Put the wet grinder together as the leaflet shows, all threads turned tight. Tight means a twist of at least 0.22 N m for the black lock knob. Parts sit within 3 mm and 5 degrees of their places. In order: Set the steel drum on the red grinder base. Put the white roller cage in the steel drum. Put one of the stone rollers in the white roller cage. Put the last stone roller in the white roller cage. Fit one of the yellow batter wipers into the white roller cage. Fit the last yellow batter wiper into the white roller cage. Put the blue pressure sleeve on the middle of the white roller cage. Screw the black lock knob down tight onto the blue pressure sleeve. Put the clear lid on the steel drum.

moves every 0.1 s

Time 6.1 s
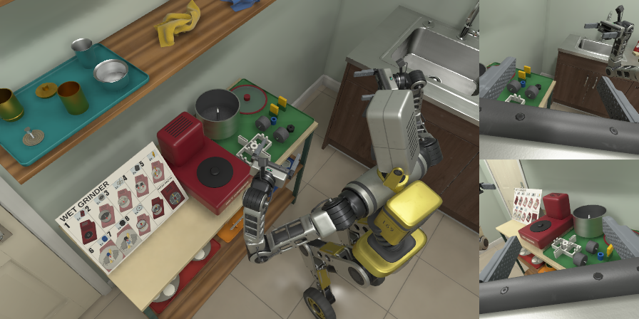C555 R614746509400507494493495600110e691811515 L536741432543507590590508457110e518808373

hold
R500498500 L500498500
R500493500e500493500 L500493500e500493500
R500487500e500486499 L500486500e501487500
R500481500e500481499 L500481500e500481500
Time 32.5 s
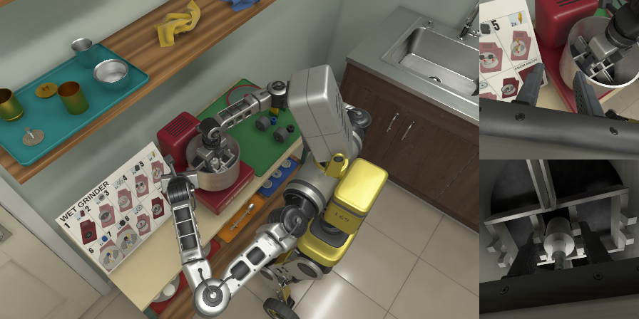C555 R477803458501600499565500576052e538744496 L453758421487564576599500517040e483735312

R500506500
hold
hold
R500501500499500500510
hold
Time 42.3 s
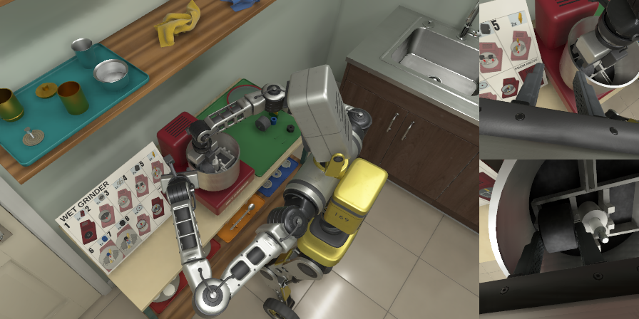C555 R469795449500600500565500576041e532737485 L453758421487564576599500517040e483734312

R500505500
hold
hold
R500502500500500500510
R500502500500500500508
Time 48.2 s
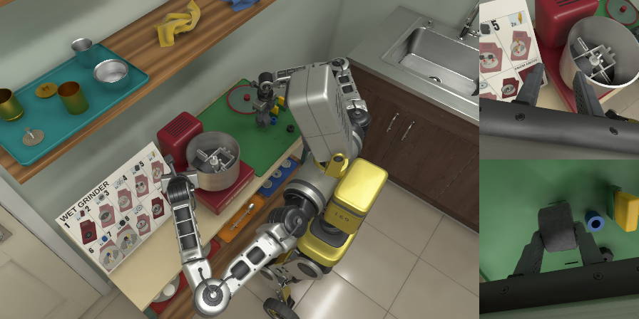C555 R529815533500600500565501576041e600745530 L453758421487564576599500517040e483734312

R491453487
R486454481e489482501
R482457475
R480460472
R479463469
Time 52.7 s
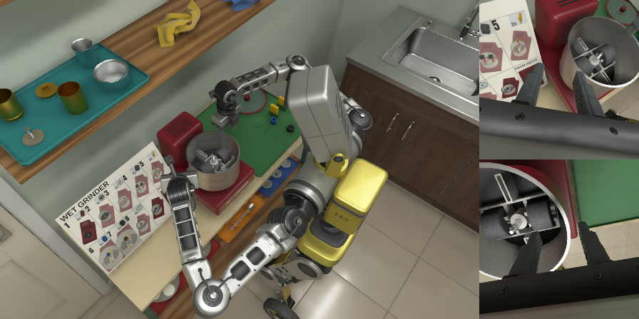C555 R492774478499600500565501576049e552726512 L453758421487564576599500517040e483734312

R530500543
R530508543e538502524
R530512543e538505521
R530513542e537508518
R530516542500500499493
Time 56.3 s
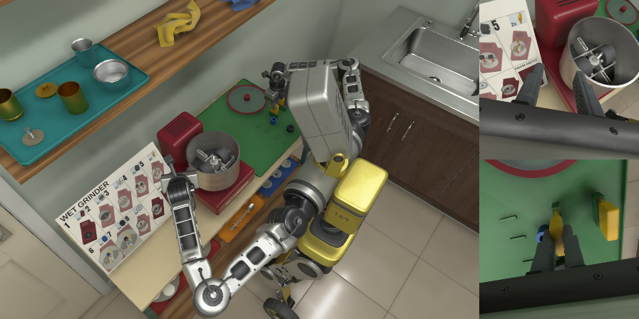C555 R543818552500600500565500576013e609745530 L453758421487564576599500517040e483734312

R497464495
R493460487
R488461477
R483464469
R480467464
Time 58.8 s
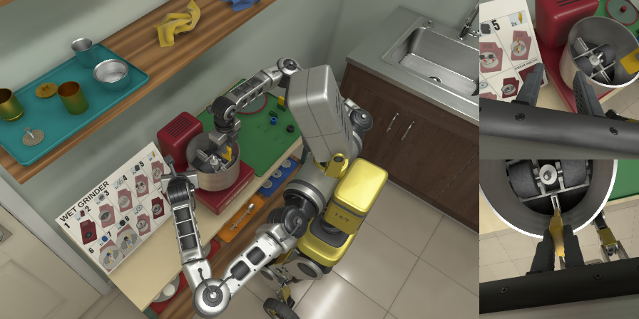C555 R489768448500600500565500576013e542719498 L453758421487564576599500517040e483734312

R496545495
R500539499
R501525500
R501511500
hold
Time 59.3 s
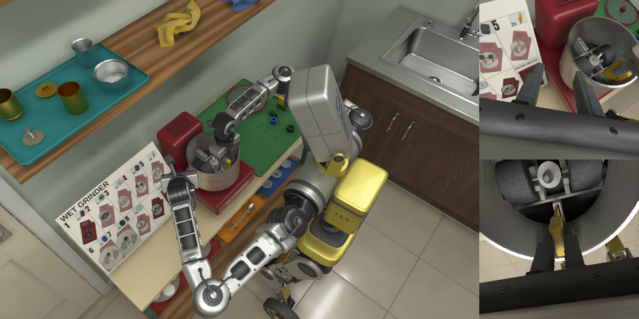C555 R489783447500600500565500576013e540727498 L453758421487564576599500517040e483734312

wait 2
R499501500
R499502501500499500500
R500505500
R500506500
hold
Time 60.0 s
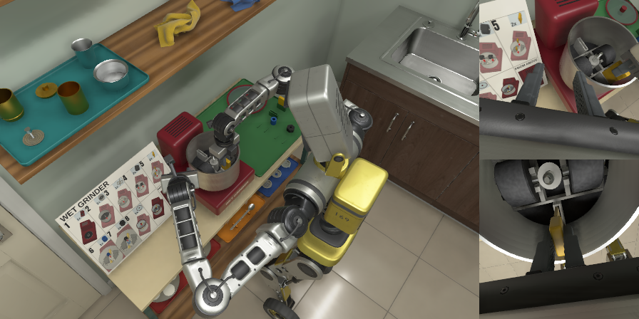C555 R489784448500600500564500576013e540728499 L453758421487564576599500517040e483734312

R500505500
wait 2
R500502500
R500500500
R501499500
hold
R500502500
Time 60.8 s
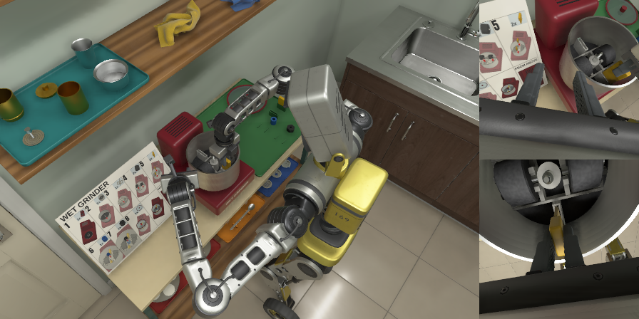C555 R489784448500600500564500576013e540728499 L453758421487564576599500517040e483734312

R500505500
R500504500
hold
R500500500
hold
R500501500
R500506500
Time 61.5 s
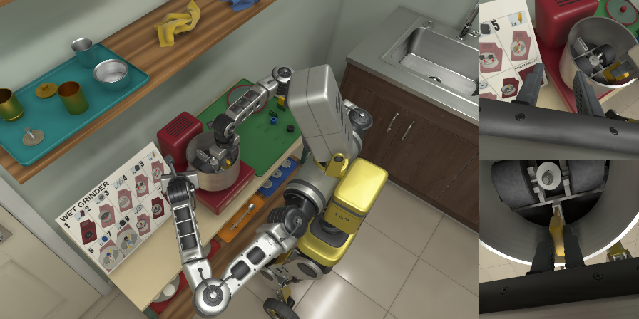C555 R489785448500600500564500576013e540728499 L453758421487564576599500517040e483734312

R500513500
R500517500
R500518500
R500515500
R500510500
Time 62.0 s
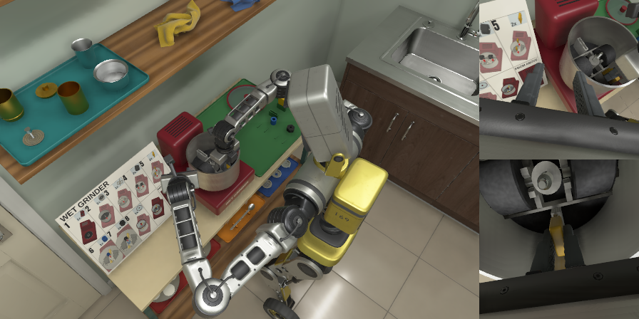C555 R489794448500600500564500577013e540732499 L453758421487564576599500517040e483734312

R500505500
hold
hold
R500502500500500500513
hold
hold
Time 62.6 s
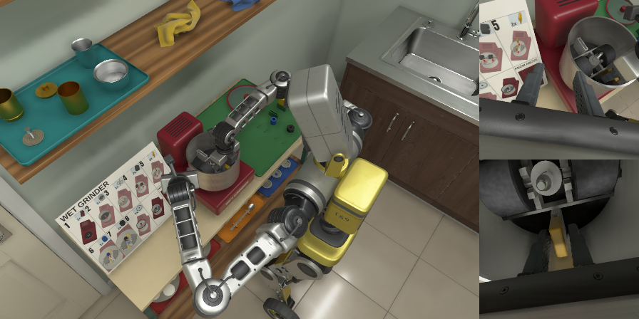C555 R489795448500600500564500577026e540733499 L453758421487564576599500517040e483734312

hold
R500492500
R500480500
R503469505
R508461514
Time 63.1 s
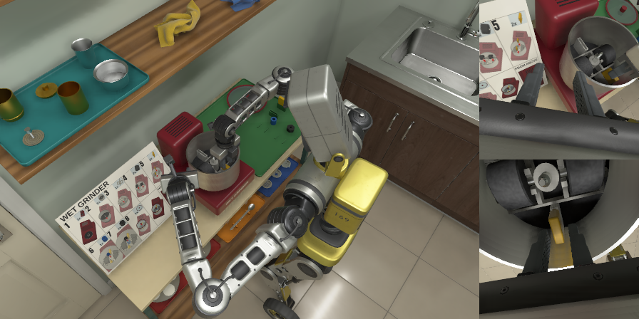C555 R490785449500600500564500577026e541729500 L453758421487564576599500517040e483734312

R514464526
R521475536
R525488543
R526497546e536498530
R525502547e537500527
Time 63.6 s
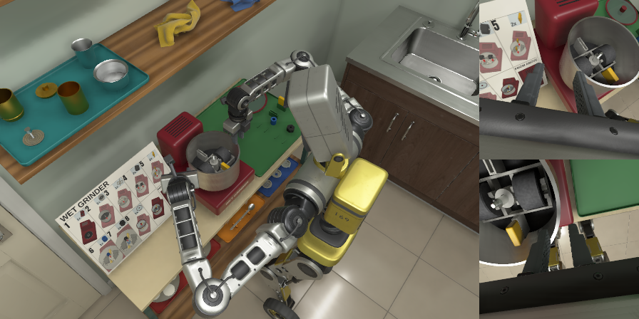C555 R502776471499600500564501577026e556724514 L453758421487564576599500517040e483734312

R526505546
R526508545
R526511545
R525512545501500499503
R525512545
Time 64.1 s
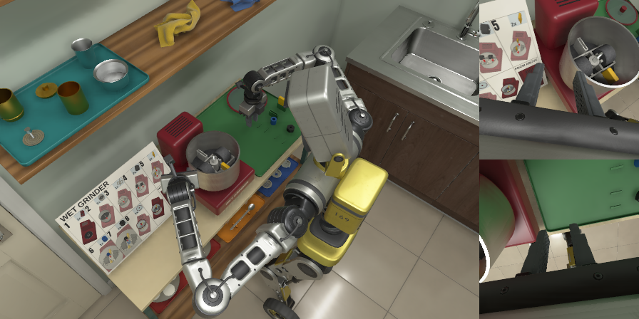C555 R516781496500600500564500577029e579728526 L453758421487564576599500517040e483734312

R525514545500500500507
R525515545
R525515544500500500504
R525516544
R524517544
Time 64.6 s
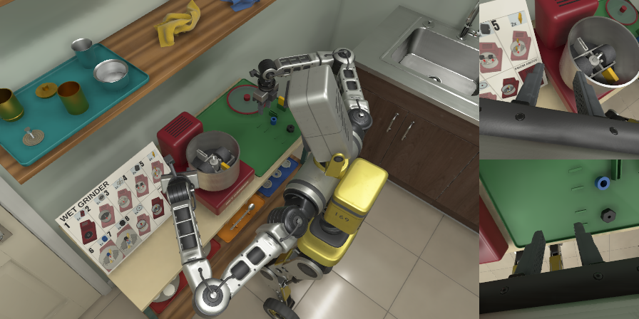C555 R529789521500600500564501577040e599735530 L453758421487564576599500517040e483734312

R524518544e527504499
R524518543
R524518543
R524520543
R524521542
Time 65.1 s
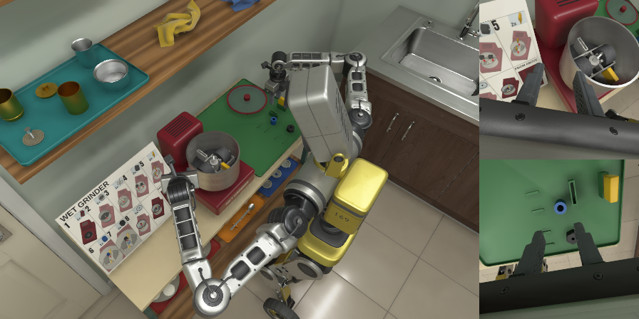C555 R542800544500600499564501577040e612738529 L453758421487564576599500517040e483734312

R524522542
R523523542
R520523536
R515521527
R509514517
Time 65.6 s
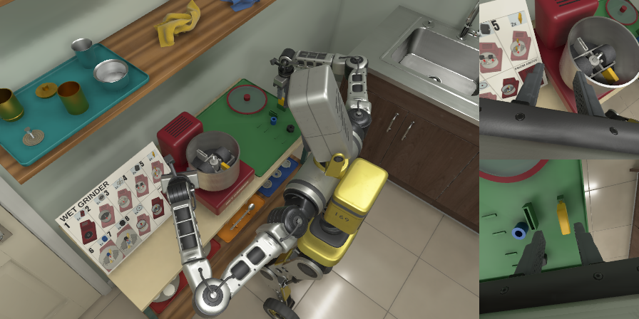C555 R553812563500600499564501577040e615742529 L453758421487564576599500517040e483734312

R504506507
hold
hold
hold
R499509500500501500500
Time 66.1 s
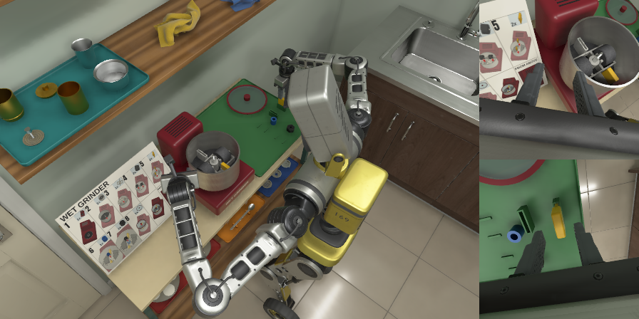C555 R554813564500600500564500576040e615742529 L453758421487564576599500517040e483734312

R499519499500502500500
R500524499
R500522500
R500514500
R500506500
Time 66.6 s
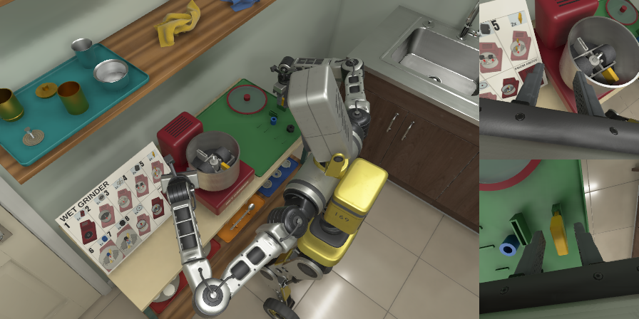C555 R553823564500600500566500575040e613745529 L453758421487564576599500517040e483734312

hold
hold
R500500500500500500460
hold
hold
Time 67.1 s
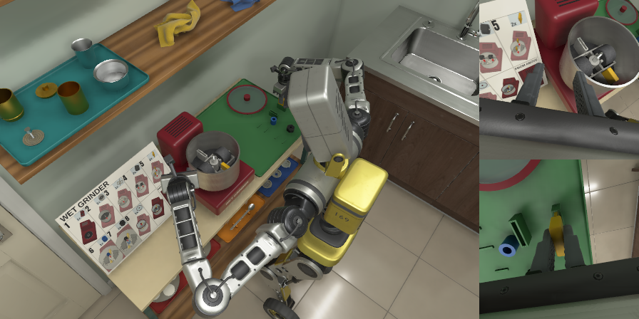C555 R553823564500600500566500575013e613746529 L453758421487564576599500517040e483734312

hold
R500498500
R500489500
R499478500
R496469496e504489500
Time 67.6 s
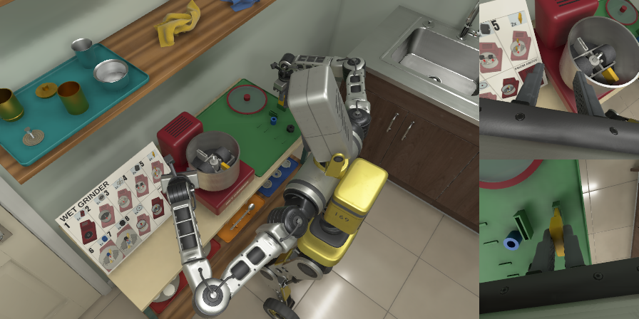C555 R553817564500600500566500575013e614744529 L453758421487564576599500517040e483734312

R491464491e502485501
R482464481e497488501
R476466474
R471470469
R469473467
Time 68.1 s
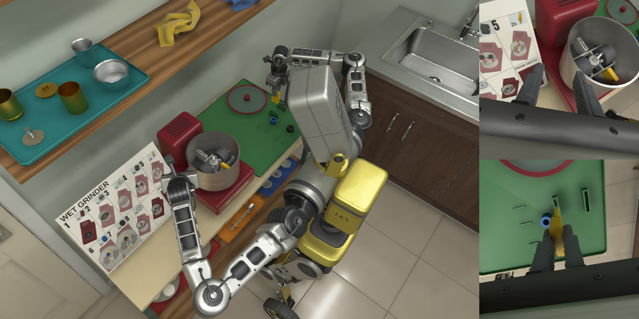C555 R542798551500600500566500575013e611738530 L453758421487564576599500517040e483734312

R468474467
R468475467
R468477466
R467477466
R467478465500499500500
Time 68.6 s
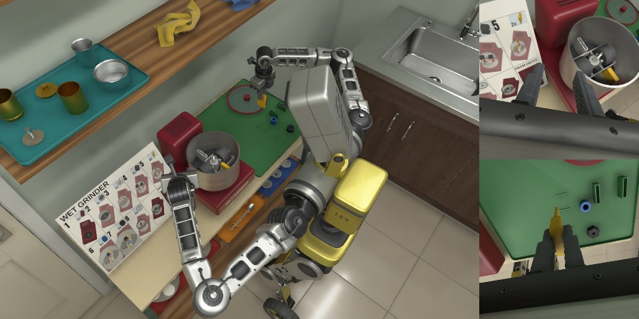C555 R524785533500600500566500576013e598734530 L453758421487564576599500517040e483734312

R467479465e468486496
R467479465
R467480466
R467481465
R466481465
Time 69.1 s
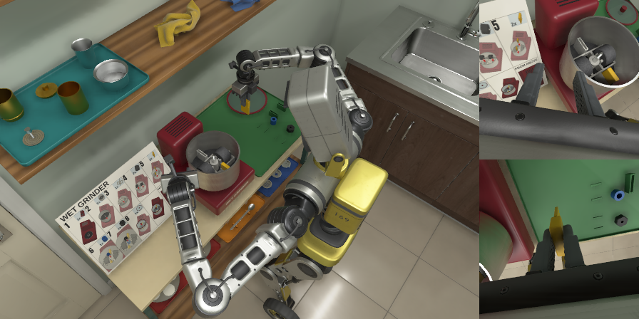C555 R506774513500600500565500576013e579727526 L453758421487564576599500517040e483734312

R466482464
R466483464
R466484464
R465485464
R465486464
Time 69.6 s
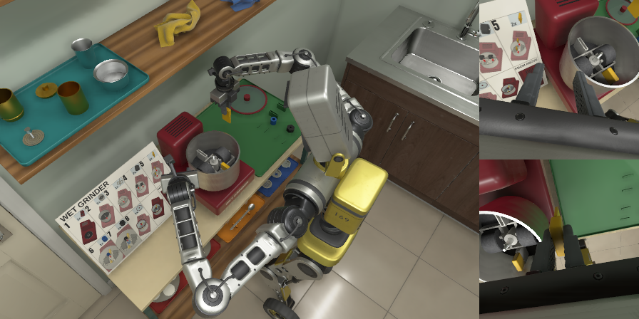C555 R487765493500600500565500576013e557722514 L453758421487564576599500517040e483734312

R465488463
R465491463
R465495463
R466504464
R469515467
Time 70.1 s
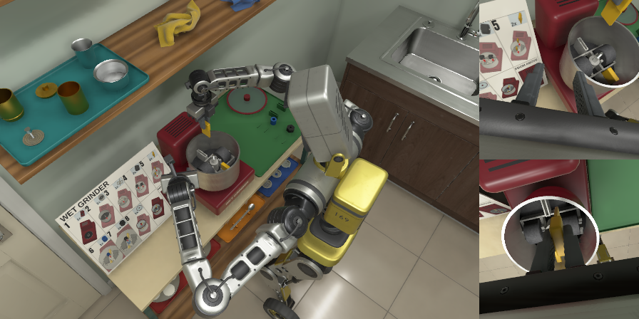C555 R468763473500600500565500576013e538720493 L453758421487564576599500517040e483734312

R479531479500499500500
R490543491
R497542498
R500532500
R500517500
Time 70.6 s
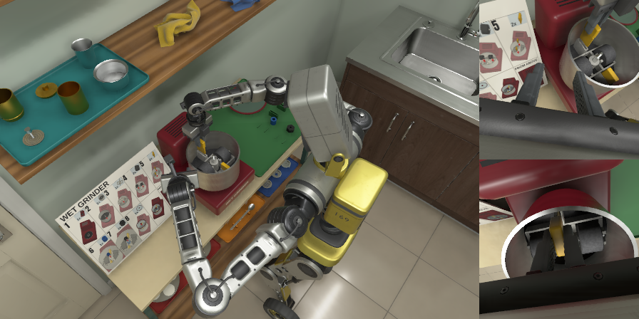C555 R464782469501600500564500576013e533730488 L453758421487564576599500517040e483734312

R500505500
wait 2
R500500500
hold
R500501500
hold
R500503500
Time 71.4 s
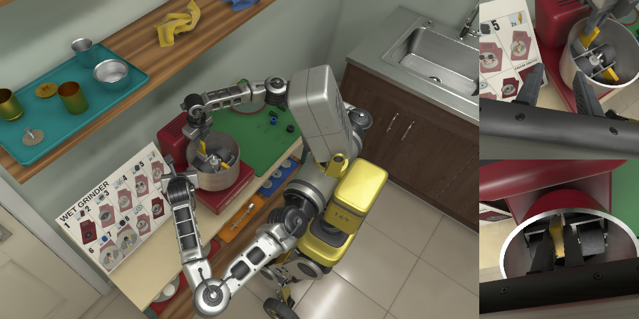C555 R464783469500600500564500576013e533731488 L453758421487564576599500517040e483734312

R500506500
R501506500
hold
R500505500500500500500
hold
hold
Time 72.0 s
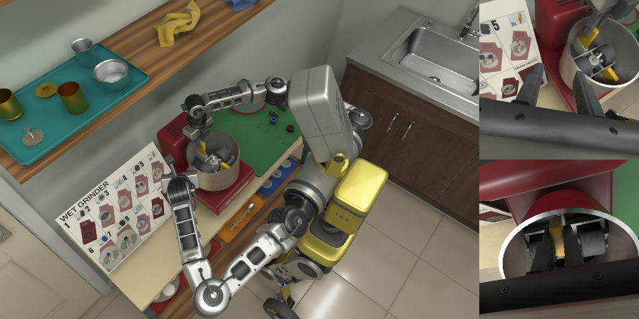C555 R464784469500600500565500576013e534731488 L453758421487564576599500517040e483734312

R500502500
R500500500
R500499501
hold
R500502500
R500505500
hold
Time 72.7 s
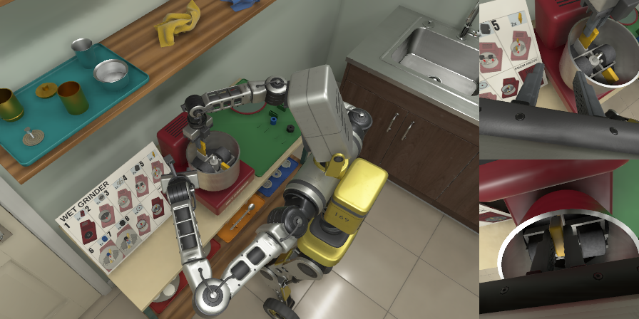C555 R464785469500600500564500576013e534732489 L453758421487564576599500517040e483734312

R500501500
hold
hold
R500506500
R500513500
R500518500
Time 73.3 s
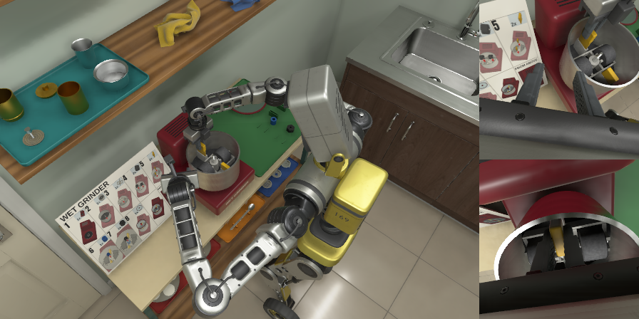C555 R464788469500600500564500576013e534733489 L453758421487564576599500517040e483734312

R500519500
R500515500
R500510500
R500505500
hold
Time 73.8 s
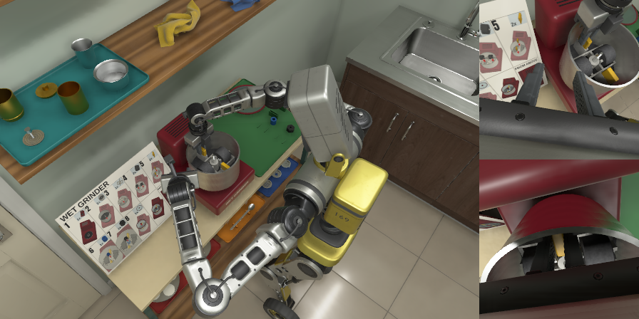C555 R464794469500600500564500576013e533736489 L453758421487564576599500517040e483734312

hold
R500501500500500500513
hold
R500501500
hold
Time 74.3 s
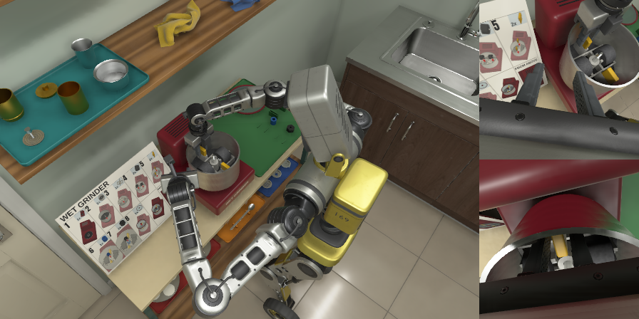C555 R464795469500600500564500576026e533737489 L453758421487564576599500517040e483734312

R500493500
R500481500
R503469503500498500500
R509460508500494500500
R518461517500489500500
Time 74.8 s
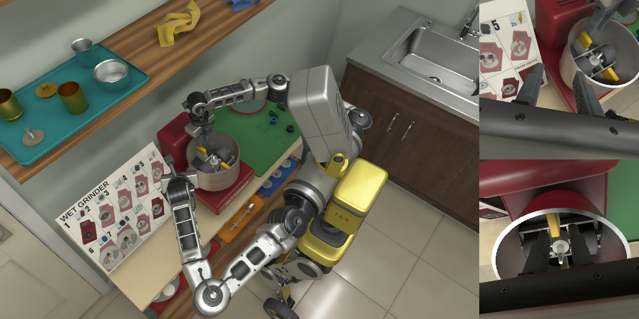C555 R467780471499600500560500580026e535730491 L453758421487564576599500517040e483734312

R528473526500486499500
R535486533500484499500
R538496535500483500500
R538503535500483500500e538499537
R538509534499483499500
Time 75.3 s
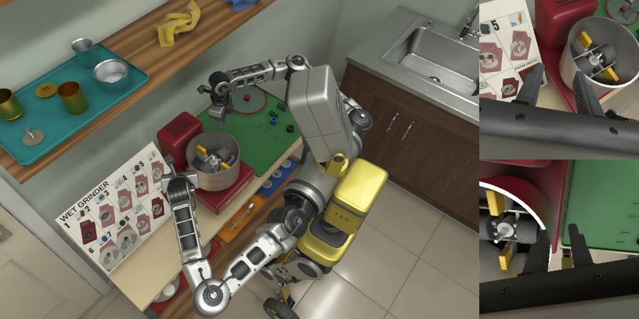C555 R486776489499600500532500595026e552726511 L453758421487564576599500517040e483734312

R537512534499483499500
R536514534500483499500
R536516534500483500511
R536518533500483500500
R535520532500483500514
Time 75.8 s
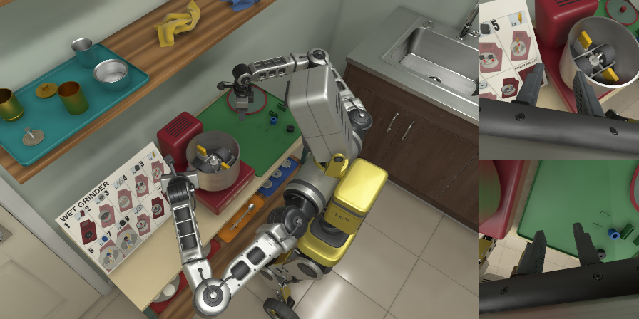C555 R506784508499600500500500600049e574731525 L453758421487564576599500517040e483734312

R535521532500483499500
R534522532500483499500
R533523531500483500500
R533526530500483500500
R533527530500483500500e532506502
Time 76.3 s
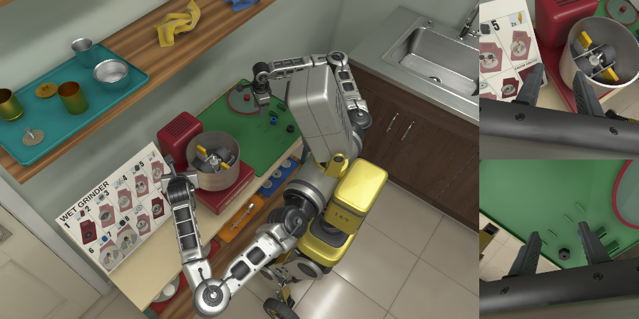C555 R525798525500600500468500595051e595738530 L453758421487564576599500517040e483734312

R531529529500483500500
R530531528501483500500
R528535526500483500500
R525538524500484500500
R520537519500487500500
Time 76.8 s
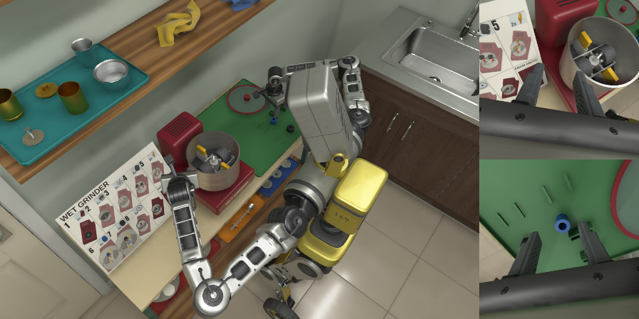C555 R540816539500600500441500581051e608743530 L453758421487564576599500517040e483734312

R513532512500493500500
R506522505
R502510501
R500502500501500500500
hold
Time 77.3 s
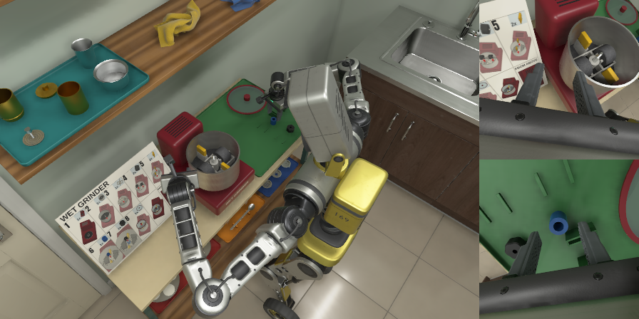C555 R542824542500600500438500578051e610746530 L453758421487564576599500517040e483734312

hold
R499508499
R499516499
R500520499
R500518500
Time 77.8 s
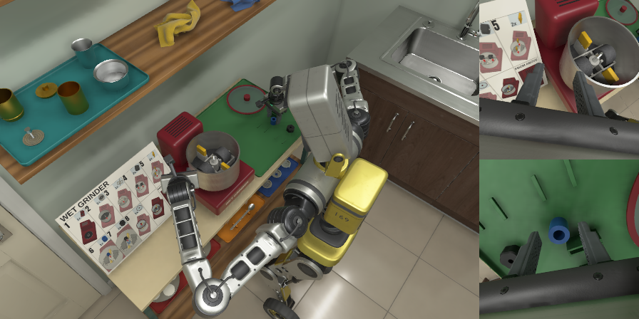C555 R542831541500600500438500578051e608748530 L453758421487564576599500517040e483734312

R500512500
R500505500
hold
R500500500
R500500500500500500460
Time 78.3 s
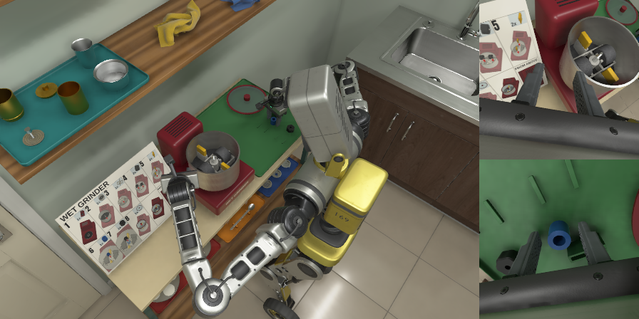C555 R542833541500600500438500578045e607749529 L453758421487564576599500517040e483734312

R500500500500500500460
R500500500500500500470
hold
R500498500
R500488500
R499477500
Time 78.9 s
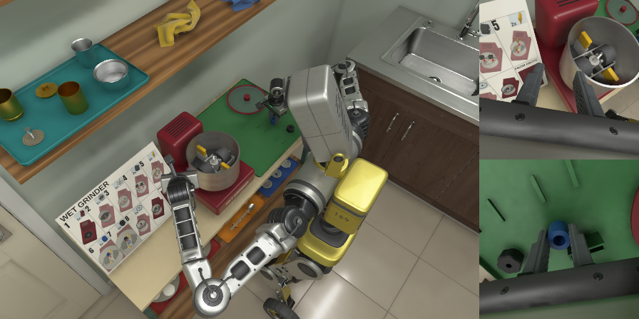C555 R542831541500600500438500578026e608748529 L453758421487564576599500517040e483734312

R498466498500499500500
R496458495500497500500
R490455488499495500500e501484501
R485456481499493499500e493483502
R480459474500492499500
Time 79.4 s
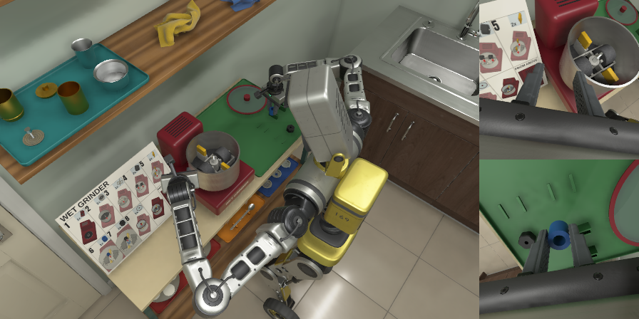C555 R538809536500600500432500573026e609741530 L453758421487564576599500517040e483734312

R476463471500491500500
R474466468500491500500
R473469466500492500500
R472472465500491500500
R471475464499491500500
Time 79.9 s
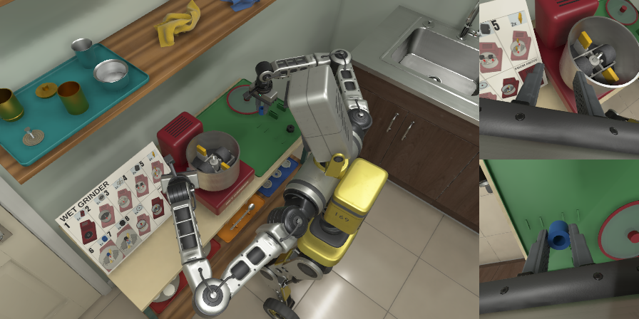C555 R524791518500600500421500561026e595735530 L453758421487564576599500517040e483734312

R470477464499492500500
R470478463500492500500
R470479462500491500500e461486489
R469482461500491500500e461486486
R469484461500492500500
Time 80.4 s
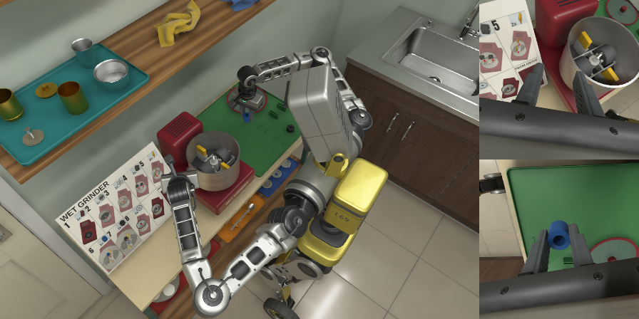C555 R508779498501600500412500547026e574729525 L453758421487564576599500517040e483734312

R468485460500492501500
R468487460500491501500
R468490460500491500500
R467494459499491500500
R467497459499492501500
